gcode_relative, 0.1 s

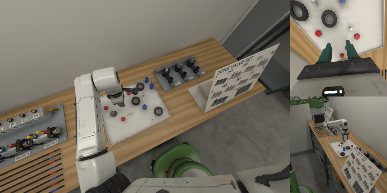R 715 197 113, 0 0 -100, -94 34 0, 46. Base. Head -28 68. Camera 492 168 628, 33 -18 -93, -47 -88 0

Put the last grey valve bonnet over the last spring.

G91 G1 X-3.4 Y22.6 Z-7.8
